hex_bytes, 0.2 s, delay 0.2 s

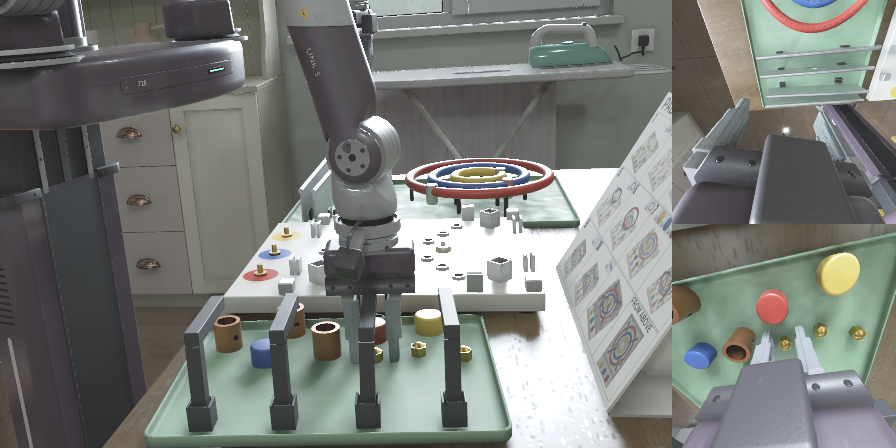R 18 367 758, 0 100 0, 100 0 -7, 32. L 30 131 1505, 0 100 0, -41 0 -91, 94. Base. Camera 383, -2 28 96, 100 7 0

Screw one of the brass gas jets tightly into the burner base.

7FB8077FE800800800DFF800800800800800800000800800800
